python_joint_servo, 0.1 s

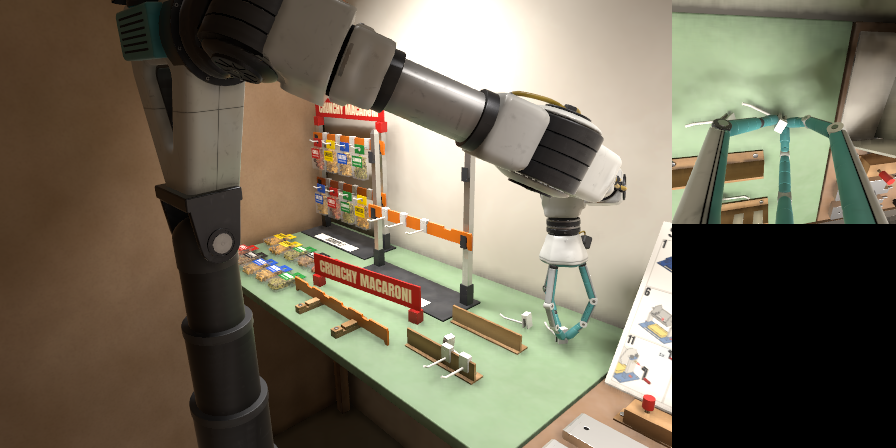R joints 57 39 -74 57 -115 78 -39, 575 -337 27, -8 -13 -99, -53 -83 16, 8, tips 0 -16 200, 6 5 199, -6 5 199. Torso joints 527. Base. Camera -286 -738 572, 58 75 -32, 78 -63 -6
arm.servo_j([0.988, 0.688, -1.296, 0.987, -1.999, 1.357, -0.681])
arm.gripper.move(0.008)
arm.move_thumb(0.000, -0.016, 0.200)
arm.move_index(0.006, 0.005, 0.199)
arm.move_middle(-0.006, 0.005, 0.199)
torso.move(0.527)
base.move(0.000, 0.000, 0.000)

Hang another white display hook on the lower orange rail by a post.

arm.servo_j([0.989, 0.689, -1.295, 0.989, -1.999, 1.359, -0.680])
arm.gripper.move(0.000)
arm.move_thumb(0.000, -0.009, 0.199)
arm.move_index(0.004, -0.004, 0.198)
arm.move_middle(-0.003, -0.003, 0.198)
